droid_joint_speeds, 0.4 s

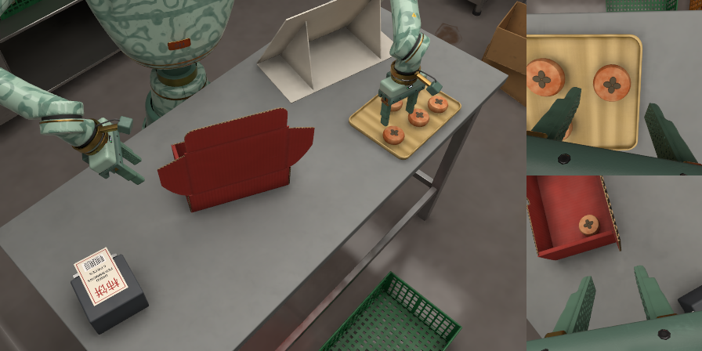R joints 82 49 -89 92 122 -72 -29, 508 -186 204, 6 47 -88, 100 -8 2, 45. L joints 78 66 -101 79 103 -68 47, 472 482 95, 11 2 -99, 21 -98 0, 73. Torso joints 400. Base. Camera 1238 -153 1113, -55 19 -81, 33 94 0

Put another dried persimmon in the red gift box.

[0.00, 0.00, 0.00, 0.00, 0.00, 0.00, 0.00, 0.59, -0.21, -0.14, 0.00, -0.22, -0.06, 0.24, -0.13, 0.34, 0.000, 0.000, 0.000, 0.000]
